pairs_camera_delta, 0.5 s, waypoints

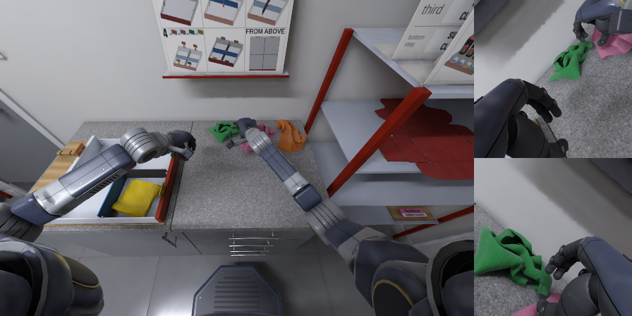R 19 -118 818, -12 18 98, -22 -96 15, 35, tips 15 22 124, 24 72 125, 6 72 126, -10 40 66, -22 39 60. L -181 -19 654, 4 50 87, -26 84 -47, 30, tips 15 -25 124, 24 -69 125, 6 -70 125, -10 -40 66, -22 -39 59. Base. Head 0 52. Camera 635, 0 -61 -79

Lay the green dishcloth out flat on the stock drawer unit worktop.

R: position x=-1 y=-6 z=+34 rotation rx=+6.3 ry=-7.3 rz=-5.8 grip=+4 thumb thumb_x=+0 thumb_y=-2 thumb_z=+0 index index_x=+0 index_y=+1 index_z=+0 middle middle_x=+0 middle_y=+2 middle_z=+0 ring ring_x=+0 ring_y=+0 ring_z=+0 little little_x=+0 little_y=+0 little_z=+0 | L: position x=+0 y=+0 z=+0 grip=+1 thumb thumb_x=+0 thumb_y=+0 thumb_z=+0 index index_x=+0 index_y=+0 index_z=+0 middle middle_x=+0 middle_y=+0 middle_z=+0 ring ring_x=+0 ring_y=+0 ring_z=+0 little little_x=+1 little_y=+1 little_z=+0 | base forward=+0 left=+0 turn_left=+0.0
